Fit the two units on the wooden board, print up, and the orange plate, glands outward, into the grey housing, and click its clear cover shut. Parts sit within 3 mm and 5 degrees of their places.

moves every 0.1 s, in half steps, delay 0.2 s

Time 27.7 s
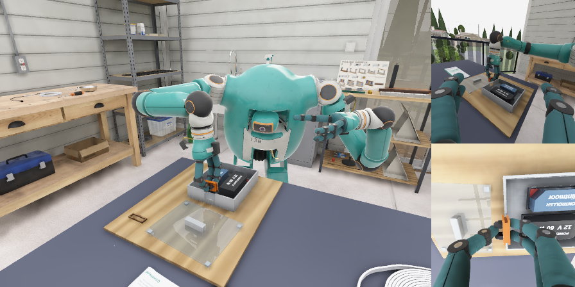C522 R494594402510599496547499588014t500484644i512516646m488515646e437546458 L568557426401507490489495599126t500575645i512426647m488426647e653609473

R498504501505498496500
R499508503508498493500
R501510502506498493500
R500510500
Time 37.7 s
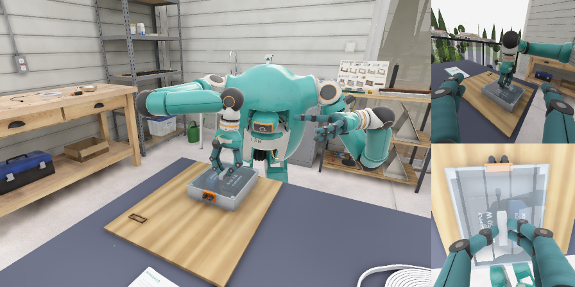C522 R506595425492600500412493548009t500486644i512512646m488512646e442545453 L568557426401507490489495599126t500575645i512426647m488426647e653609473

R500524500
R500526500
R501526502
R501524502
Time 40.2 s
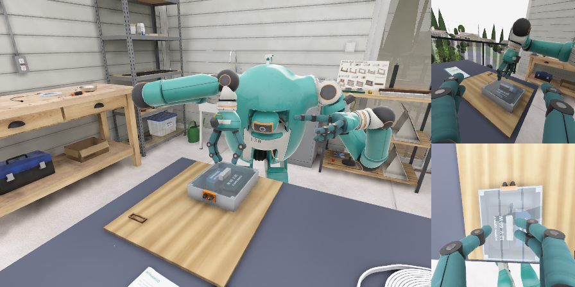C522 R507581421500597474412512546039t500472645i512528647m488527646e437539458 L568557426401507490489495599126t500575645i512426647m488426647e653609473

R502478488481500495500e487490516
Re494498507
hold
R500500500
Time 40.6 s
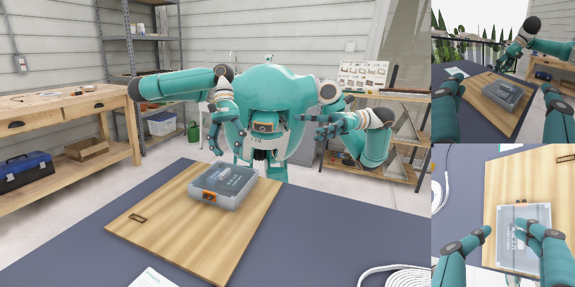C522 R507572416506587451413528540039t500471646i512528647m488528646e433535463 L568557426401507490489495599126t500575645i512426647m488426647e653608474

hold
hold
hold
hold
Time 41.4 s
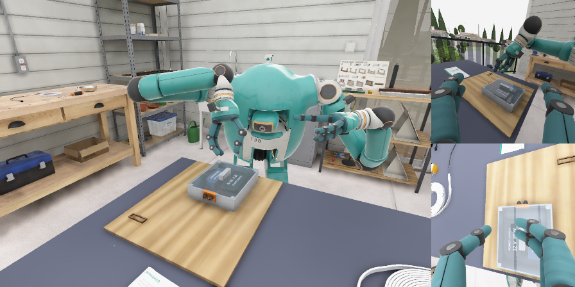C522 R507572416506587451413529540039t500471646i512528647m488528646e433536463 L568557426401507490489495599126t500575645i512426647m488426647e653608474

done
